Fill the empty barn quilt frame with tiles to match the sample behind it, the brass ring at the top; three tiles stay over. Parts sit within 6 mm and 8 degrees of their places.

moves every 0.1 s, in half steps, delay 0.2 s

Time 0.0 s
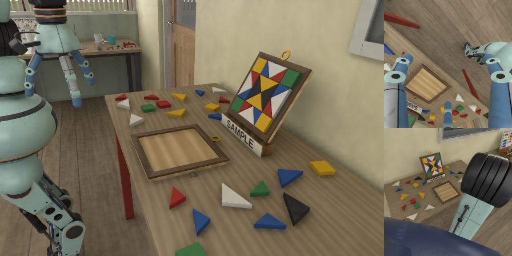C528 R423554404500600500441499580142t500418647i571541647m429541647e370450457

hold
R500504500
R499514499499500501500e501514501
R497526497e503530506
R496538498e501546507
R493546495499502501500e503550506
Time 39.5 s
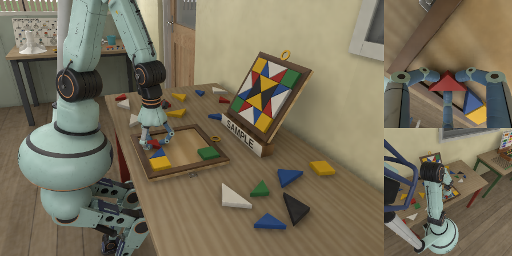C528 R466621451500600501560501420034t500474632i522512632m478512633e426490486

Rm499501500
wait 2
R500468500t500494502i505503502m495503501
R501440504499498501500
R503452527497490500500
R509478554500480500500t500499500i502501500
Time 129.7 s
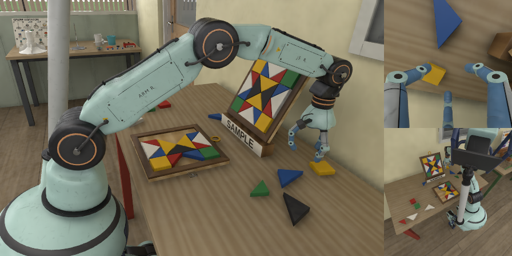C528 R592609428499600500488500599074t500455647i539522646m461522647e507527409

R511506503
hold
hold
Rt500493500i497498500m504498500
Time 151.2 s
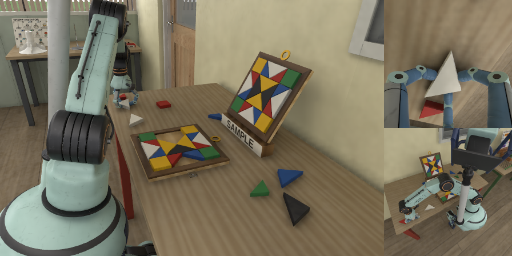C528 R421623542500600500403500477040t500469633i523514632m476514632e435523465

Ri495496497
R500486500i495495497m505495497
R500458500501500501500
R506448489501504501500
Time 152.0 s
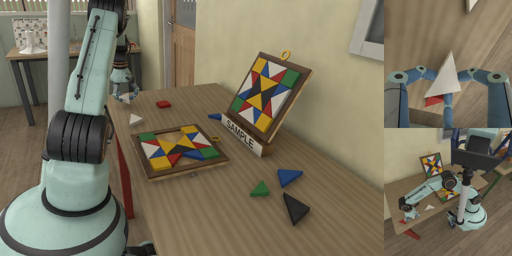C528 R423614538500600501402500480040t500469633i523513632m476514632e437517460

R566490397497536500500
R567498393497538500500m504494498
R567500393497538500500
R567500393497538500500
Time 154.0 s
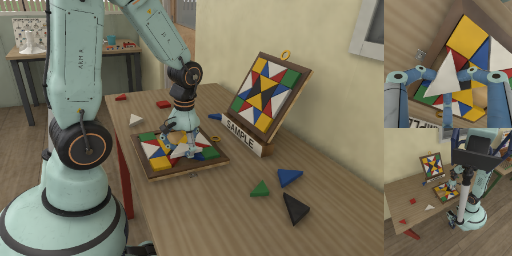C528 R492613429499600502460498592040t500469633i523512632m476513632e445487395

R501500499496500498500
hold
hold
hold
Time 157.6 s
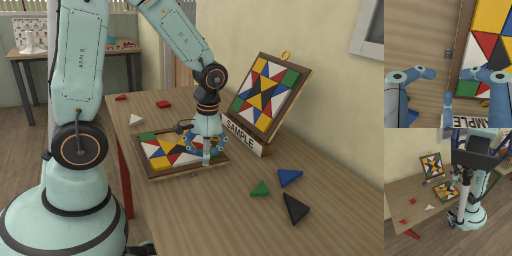C528 R510611417499600501508499600048t500467633i528516633m472516633e449488398

R592502435499576499500
R594502434497578500500
R597502434497578500500
R595502435499576499500
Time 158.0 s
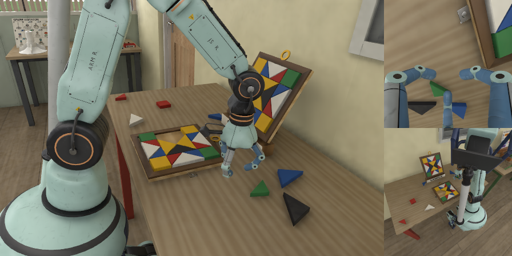C528 R530610402499600501562500579048t500467633i528516633m472516633e463491399

R592502435499576499500
R592510435499576499500
R589522438497572497500
R572526451499556499500
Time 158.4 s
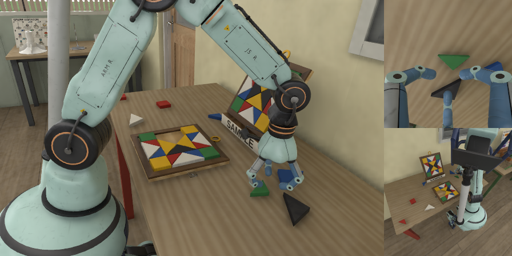C528 R551611388499600501595501531048t500467633i528516633m472516633e479498395

R550524466499540499500
R525514483499522499500
R507504496
hold
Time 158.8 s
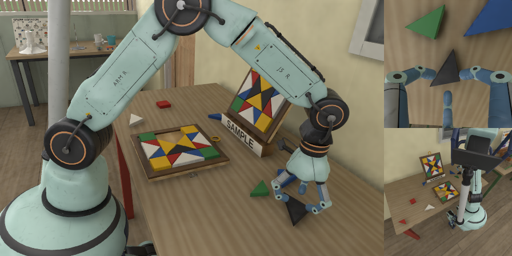C528 R565616378499600500600501493048t500467633i528516633m472516633e492508391

hold
R499518501500500497500
R497532503500498497500
R499534501
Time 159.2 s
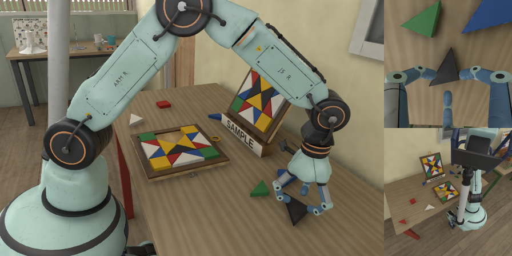C528 R565616378500600500600500492048t500467633i528516633m472516633e493508390

R500526500
R497514500
R499504501
R500500500
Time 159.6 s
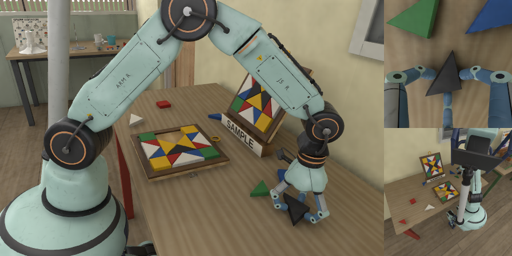C528 R565623378500600500600500493048t500467633i528516633m472516633e495510390

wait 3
Rt500505499i496498499m504498499
hold
hold
Rt500498500
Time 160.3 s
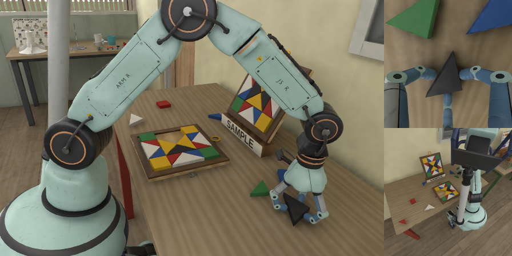C528 R565623378500600500600500493047t500468633i527516633m472516633e495510390

Rt500500499i495497498m505497498
Rt500503498i492496496m508496496
Rt500506498i492495496m508496496
Ri494496497
Rm506496497
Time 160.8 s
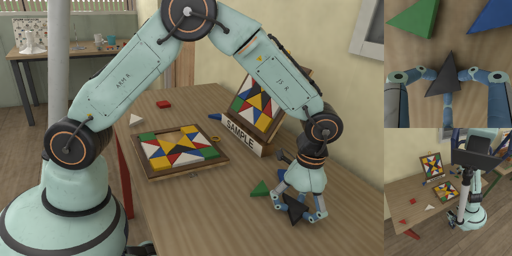C528 R565623378500600500600500493041t500469633i524514632m476514632e495510390

hold
hold
R500472500
R497446503500502500500
R481450517500508500500
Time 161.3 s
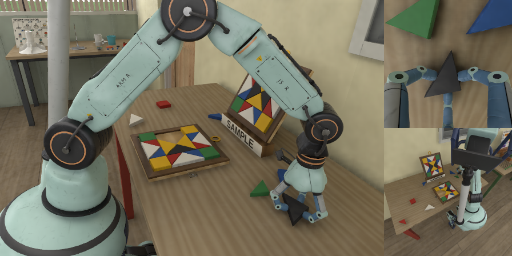C528 R565623378500600500600500493040t500470633i524514632m476514632e495510390

R461464538500516500500
R439474561500524500500
R418478577501532501500
R408486586501536501500
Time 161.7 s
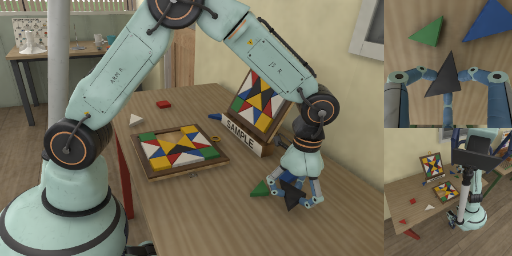C528 R560613383501600500599499487040t500470633i524514632m476514632e487504393

R407494588501536501500i495495497m505495497
R408500589501536501500
R406500590501538501500
R406500590501538501500
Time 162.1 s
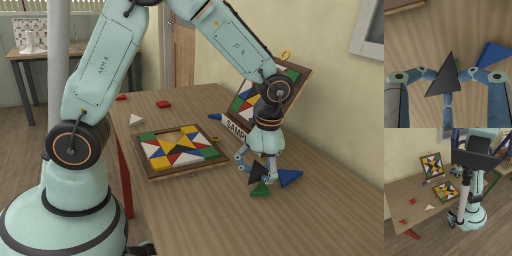C528 R544610398501600500594499465040t500470633i524514632m476514632e472495399

R406500590501536501500
R406500590503536503500
R407500588503536503500
R405500589501538501500
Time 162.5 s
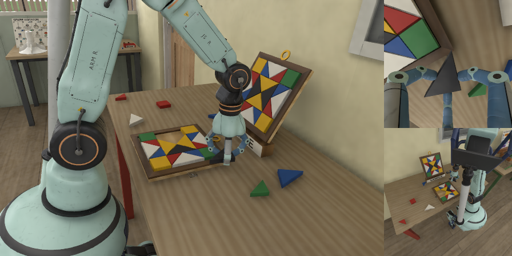C528 R521610420501600499578498438041t500470633i524513632m476513632e458490401

R406502590503538500500
R408506589504536502500
R411510586503534503500
R426516570503528503500
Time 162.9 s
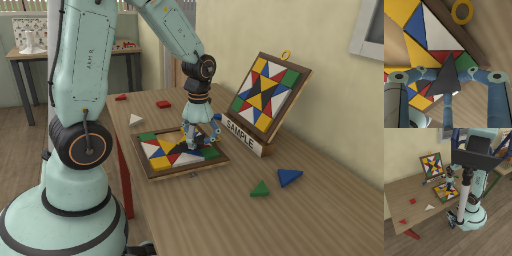C528 R500611439502600499558498418041t500470633i524513632m476513632e451488399

R447516551503522503500t500506497i495495497m504495498
R472510528503512503500
R491504511
hold
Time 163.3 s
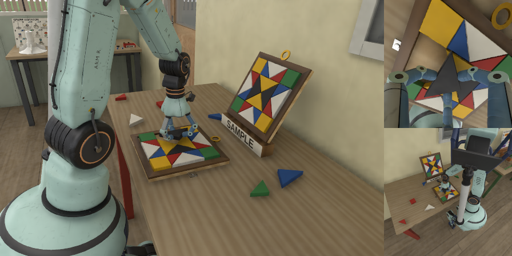C528 R484613454501600499539499408041t500470633i524513632m476513632e452489403

hold
R500506497
R500510494
R502514496
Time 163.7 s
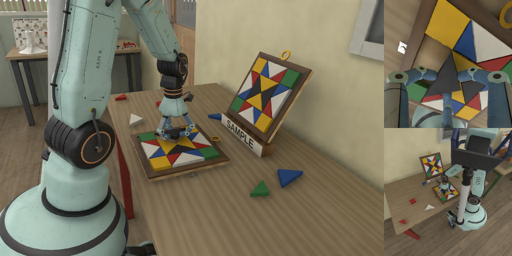C528 R483614455500600500537500407041t500470633i524513632m475513632e453489403

R500516497
Ri496494498
R500502500
hold
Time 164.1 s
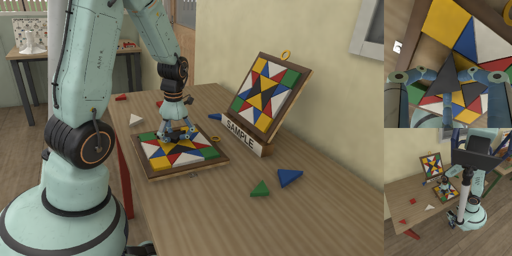C528 R483617454500600500537500407041t500470633i524513632m475513632e454490405

hold
Rt500503499i498497499m502498499
Rt500501500i499500500m501500500
Rt500498503i502501500m498501500
Rt500499502
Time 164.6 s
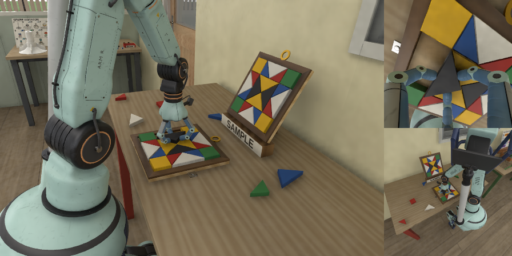C528 R483617454500600500537500407041t500469633i524513632m476513632e454490405

hold
hold
Rt500501498i502502501m498502501
Rt500500498
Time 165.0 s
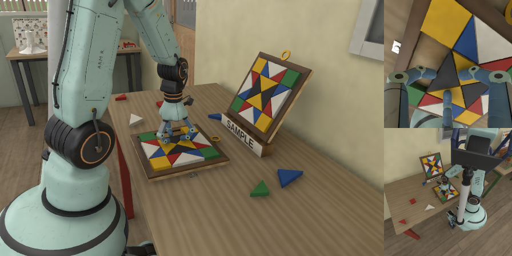C528 R483617454500600500537500407045t500468635i526514632m474514632e454490405

Ri502502501
Rt500499500m499501501
Rm499501501
R501490499t500501500i499500500m501500500
R501470499t500503498i496498498m504498498
R492466512500496500500t500506498i493496497m508496497
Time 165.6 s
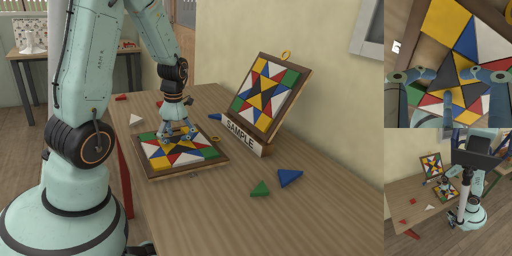C528 R483617454500600500538500407048t500467634i528516633m472516633e454490405

R477480537500492500500t500507497i491495496m509495496
R459492567500488500500t500502501i499500501m501500501
R443496592499482501500
R433498607500478503500
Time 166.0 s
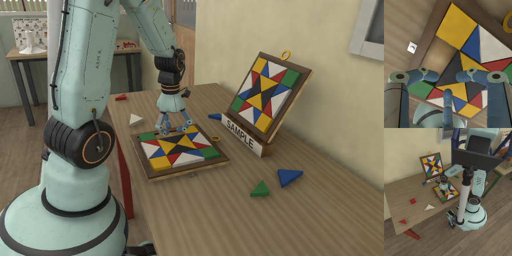C528 R480611459501600500541500409033t500474631i521512630m480512630e452489403

R431500611501476501500
R431500611501478501500
R431500611501478501500
R431502611501476501500
